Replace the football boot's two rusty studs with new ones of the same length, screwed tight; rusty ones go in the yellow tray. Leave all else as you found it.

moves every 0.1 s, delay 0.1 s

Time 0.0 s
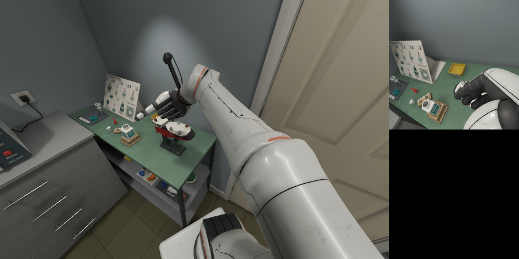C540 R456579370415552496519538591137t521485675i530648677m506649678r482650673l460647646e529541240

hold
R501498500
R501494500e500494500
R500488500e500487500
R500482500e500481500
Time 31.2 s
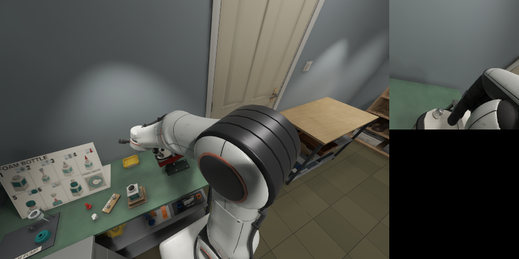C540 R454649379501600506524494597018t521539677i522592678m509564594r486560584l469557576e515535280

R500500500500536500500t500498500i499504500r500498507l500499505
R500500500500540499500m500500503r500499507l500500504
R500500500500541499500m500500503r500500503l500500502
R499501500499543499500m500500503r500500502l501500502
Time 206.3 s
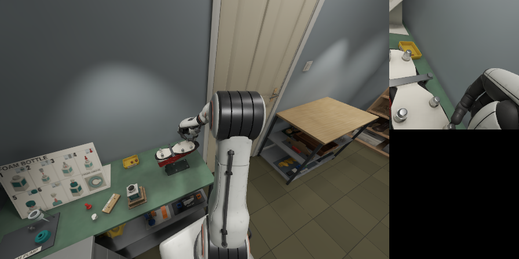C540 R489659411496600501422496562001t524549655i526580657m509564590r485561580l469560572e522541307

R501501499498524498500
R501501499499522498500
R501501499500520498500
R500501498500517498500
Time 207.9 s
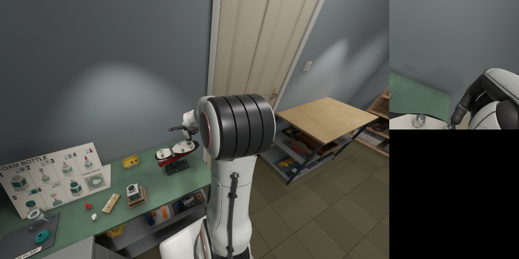C540 R490659411500600500489500599001t524549655i526580656m509564590r485561580l469560572e517537295

R501501499500509499500
R500501499500510499500
R500501499500512499500
R501501498500515499500
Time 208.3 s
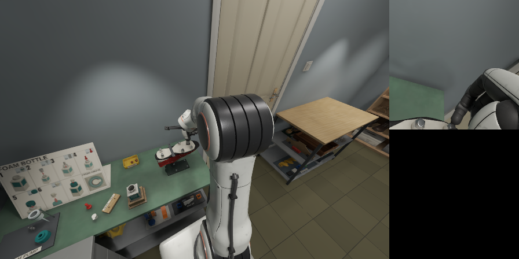C540 R490659411501600500504500600001t524549655i526580656m509564590r485561580l469560572e516537295

R501501498501518499500
R501501498502523499500
R500501498502527499500
R500500498503530499500
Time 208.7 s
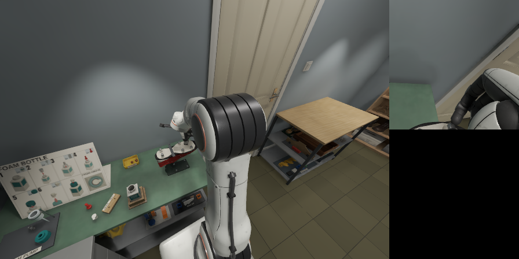C540 R491659410502600502537498593001t524550655i526580657m509564590r485561580l469560572e513538296

R500500498503530499500
R500500498502530499500
R500500499500528499500
R500500499500518499500
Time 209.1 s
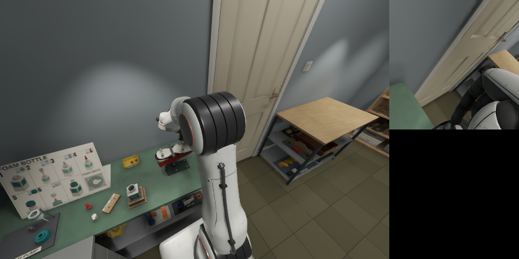C540 R491659409504600504573495569001t524550655i526580657m509564590r485561580l469560572e507541303

R501499500
R501498500
R501497500i501493497m500501499
Rt501509496
hold
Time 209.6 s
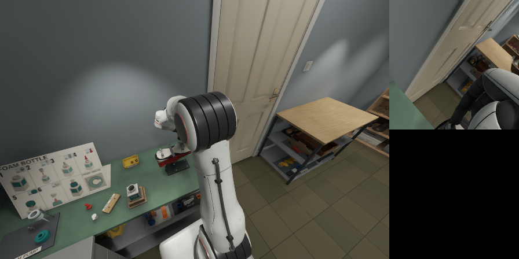C540 R491659409505600503576494565001t524550655i526579658m509565589r485561580l469560572e506541304

hold
Rt501505498i501496498
Rt500500499i500500499
Rt500499500i500501500
Rt500498500i500502500
Rt500497500i499503500
Rt500496500i499507500m500499503r500499502l500499502
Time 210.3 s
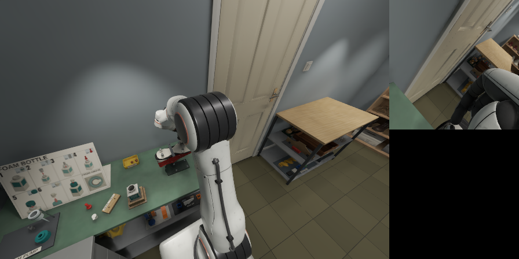C540 R491658409505600504576494565004t524548655i526581657m509565589r485561580l469560572e506541304

Rt500492500i499511500m500499508r500499505l501498505
Rm500499508r500499505l502496506
Rt500497499i499505499m499500509r500498509l501499505
Rm499499508l500500505
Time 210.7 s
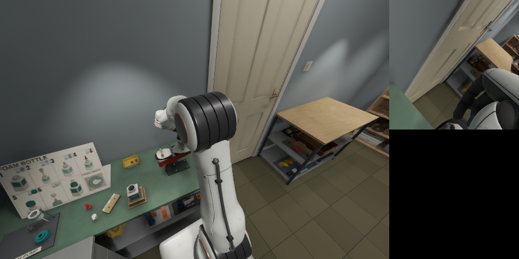C540 R491658409505600504576494565016t524540655i524592657m509563598r486558587l469556578e506541304

Rt501500500m500499507r500499507l500500504
Rm500500503r500500503
R501498499m500500502r500500502l501500502
R501495499l501500502
